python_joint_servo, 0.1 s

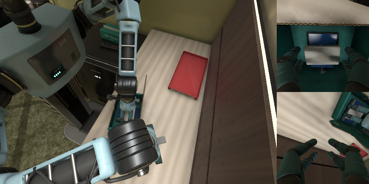R joints 96 37 -77 81 98 -90 -81, 562 -135 1094, 14 28 -95, -61 78 14, 25, tips 19 -21 131, 19 21 131, -19 21 131, -19 -21 131. L joints 129 -1 -138 102 -46 46 173, 412 7 919, 0 0 -100, -29 96 0, 104, tips 19 59 131, 19 -61 132, -19 -59 131, -19 59 131. Torso joints 693. Base. Camera 550 -237 1534, -19 50 -84, 91 42 4
right.servo_j([1.677, 0.651, -1.337, 1.421, 1.706, -1.575, -1.415])
right.gripper.move(0.025)
right.move_thumb(0.019, -0.021, 0.131)
right.move_index(0.019, 0.021, 0.131)
right.move_middle(-0.019, 0.021, 0.131)
right.move_ring(-0.019, -0.021, 0.131)
left.servo_j([2.257, -0.020, -2.402, 1.774, -0.802, 0.796, 3.020])
left.gripper.move(0.104)
left.move_thumb(0.019, 0.059, 0.131)
left.move_index(0.019, -0.061, 0.132)
left.move_middle(-0.019, -0.059, 0.131)
left.move_ring(-0.019, 0.059, 0.131)
torso.move(0.693)
base.move(0.000, 0.000, 0.000)

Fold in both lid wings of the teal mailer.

right.servo_j([1.695, 0.699, -1.350, 1.506, 1.689, -1.519, -1.723])
right.move_thumb(0.019, -0.020, 0.131)
right.move_index(0.019, 0.020, 0.132)
right.move_middle(-0.019, 0.020, 0.132)
right.move_ring(-0.019, -0.020, 0.131)
left.servo_j([2.354, 0.043, -2.342, 1.845, -0.772, 0.866, 2.990])
left.gripper.move(0.101)
left.move_index(0.019, -0.059, 0.131)
left.move_middle(-0.019, -0.060, 0.131)
